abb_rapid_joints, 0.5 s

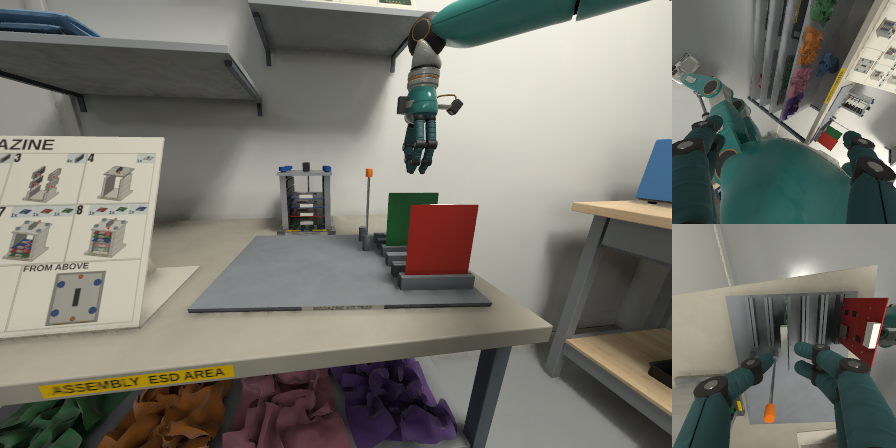R joints 109 103 -99 86 109 -89 -134, 402 -547 216, 1 2 -100, -73 68 1, 22, tips 0 -20 145, 12 19 147, -12 19 147. L joints -53 30 52 131 -61 87 -59, 94 362 85, 40 -71 -58, 61 -27 75, 126, tips 0 75 145, 12 -74 147, -12 -74 147. Torso joints 478. Base. Head -46 16. Camera 173 -67 229, 67 -69 -28, -72 -70 0
T_ROB_R: MoveAbsJ [108.6,103.0,-99.0,85.7,108.5,-89.4,-134.2], vmax, fine, tool0;
T_ROB_R: g_MoveTo 22.1;
T_ROB_R: Set_thumb [0.0,-20.3,145.4];
T_ROB_R: Set_index [11.5,19.0,146.7];
T_ROB_R: Set_middle [-11.5,18.9,146.8];
T_ROB_L: MoveAbsJ [-53.0,30.2,52.2,131.5,-60.5,86.8,-59.1], vmax, fine, tool0;
T_ROB_L: g_MoveTo 126.1;
T_ROB_L: Set_thumb [0.0,75.1,145.4];
T_ROB_L: Set_index [11.5,-74.0,146.5];
T_ROB_L: Set_middle [-11.5,-74.1,146.5];
Set_torso [478.0];
Set_base [0.0,0.0,0.0];
Set_head [-45.9,16.1];

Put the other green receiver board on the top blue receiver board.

T_ROB_R: MoveAbsJ [109.9,103.0,-104.2,85.8,109.9,-86.5,-135.3], vmax, fine, tool0;
T_ROB_R: Set_thumb [0.0,-20.0,145.4];
T_ROB_R: Set_index [11.5,18.8,146.6];
T_ROB_R: Set_middle [-11.5,19.0,146.7];
T_ROB_L: MoveAbsJ [-53.0,30.3,52.1,131.5,-60.6,86.8,-59.0], vmax, fine, tool0;
Set_base [0.1,0.1,0.0];
